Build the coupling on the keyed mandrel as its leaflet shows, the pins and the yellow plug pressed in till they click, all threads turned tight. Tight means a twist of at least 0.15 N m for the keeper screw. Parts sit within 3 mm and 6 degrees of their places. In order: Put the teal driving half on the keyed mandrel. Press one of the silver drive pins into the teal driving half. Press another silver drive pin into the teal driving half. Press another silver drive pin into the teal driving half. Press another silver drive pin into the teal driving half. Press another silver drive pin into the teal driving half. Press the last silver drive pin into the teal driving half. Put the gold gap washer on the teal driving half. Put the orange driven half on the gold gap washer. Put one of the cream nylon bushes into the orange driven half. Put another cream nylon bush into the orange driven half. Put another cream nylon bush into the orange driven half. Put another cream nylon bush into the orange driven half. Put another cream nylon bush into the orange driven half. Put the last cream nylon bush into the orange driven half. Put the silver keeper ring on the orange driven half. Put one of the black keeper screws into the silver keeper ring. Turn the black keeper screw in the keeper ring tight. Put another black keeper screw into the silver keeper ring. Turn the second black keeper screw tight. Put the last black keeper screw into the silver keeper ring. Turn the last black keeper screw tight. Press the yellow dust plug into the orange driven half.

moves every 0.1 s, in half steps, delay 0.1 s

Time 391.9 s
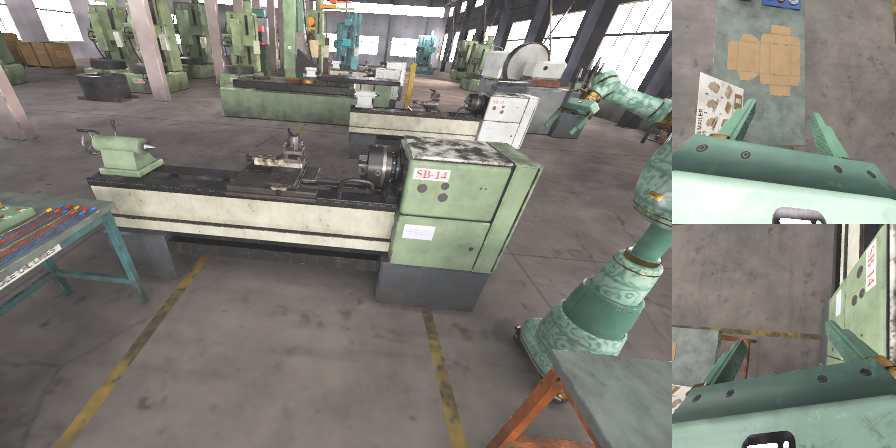C532 R734562552443582490482500598110e813524611 L765561356485582445403500525075e843536377

B526501501
B526501500
B527501500
B528501500
B528501500
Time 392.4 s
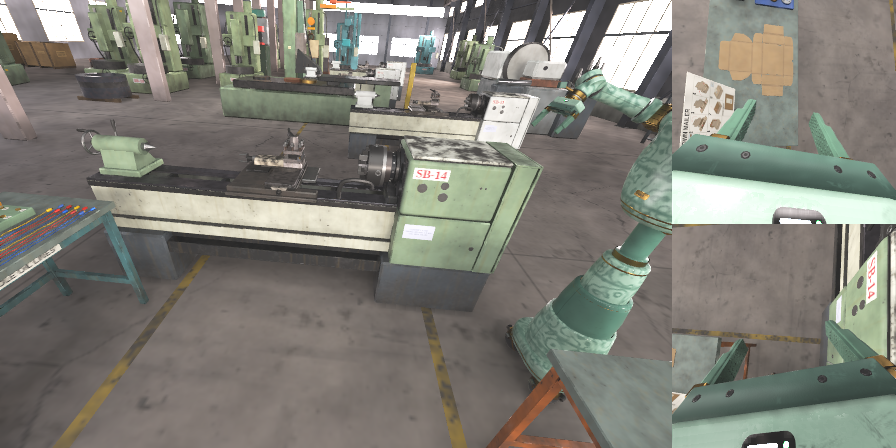C532 R720561552443582490481500598110e799524612 L751561356485582445403500525075e829536378

B528501500
B528501500
B529501500
B529501500
B529501500
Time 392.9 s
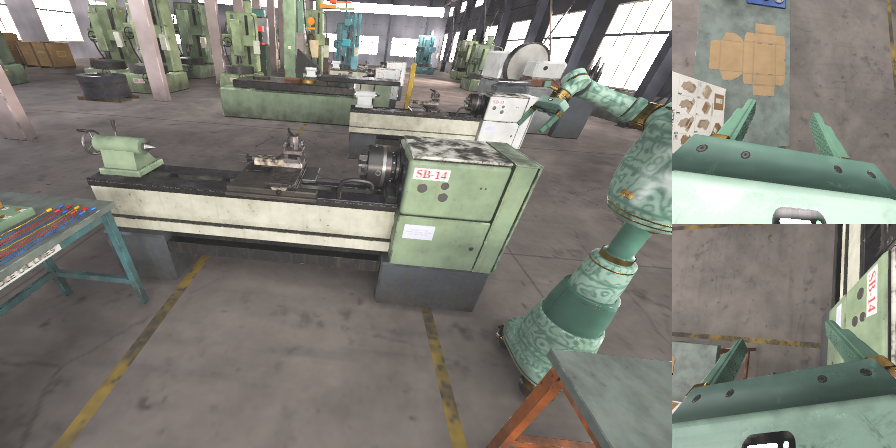C532 R704561553443582490481500598110e783524613 L736561357485582445403500525075e814536379

B529501501
B530501501
B530501500
B530501500
B531501500
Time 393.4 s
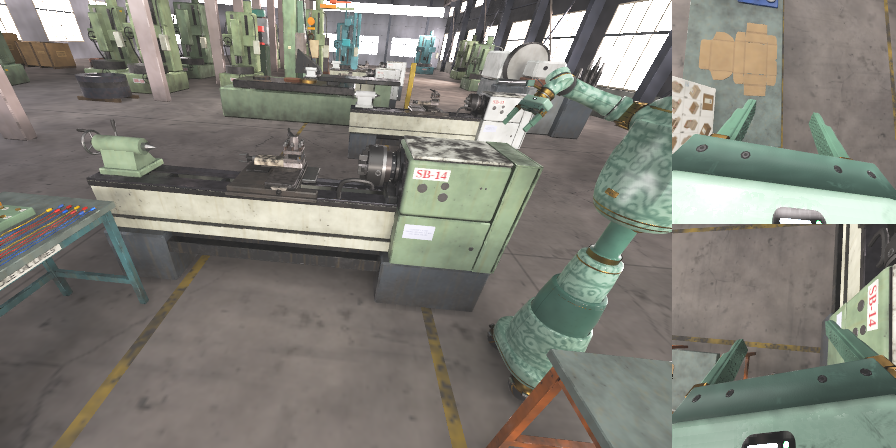C532 R688562553444582489481500598110e767524613 L720561357485582444403500525075e798536379

B531501500
B531501500
B531501500
B531501500
B531501500
